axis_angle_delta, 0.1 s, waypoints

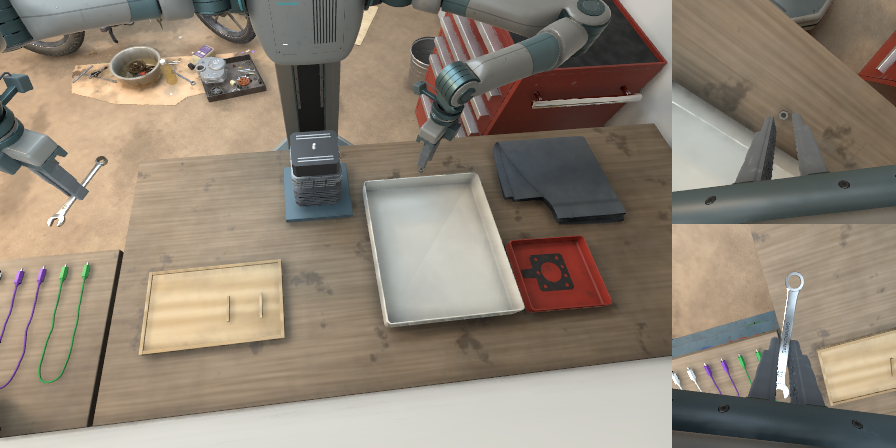R 558 -510 227, 0 0 -100, 42 91 0, 13. L 434 290 53, 0 0 -100, -69 72 0, 23. Base. Camera 973 -44 813, -43 7 -90, 12 99 2

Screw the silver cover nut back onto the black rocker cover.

right position: -0.1 -0.1 0.0; gripper: 0.0
left position: 0.1 -0.1 -2.2; rotation: -0.65 -0.12 -0.75 0.5
base: 0.0 0.0 0.0
